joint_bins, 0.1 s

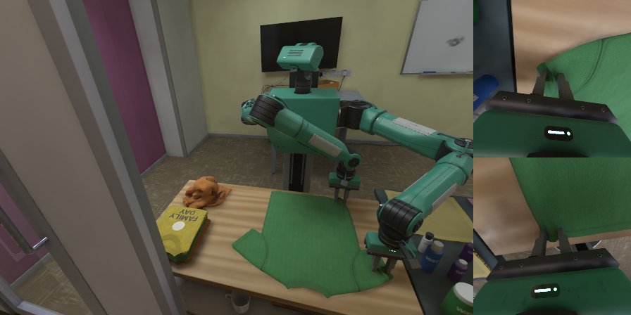R joints 110 -18 -116 100 -73 57 -72, 350 192 814, -1 0 -100, 0 -100 0, 24. L joints 84 43 -92 86 -94 83 -137, 661 272 814, 0 0 -100, 0 -100 0, 25. Torso joints 541. Base. Camera 1181 17 1458, -83 -28 -48, -28 96 -7

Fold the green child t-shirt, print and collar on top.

128 128 128 128 128 128 128 44 128 128 128 128 128 128 128 46 128 128 128 128
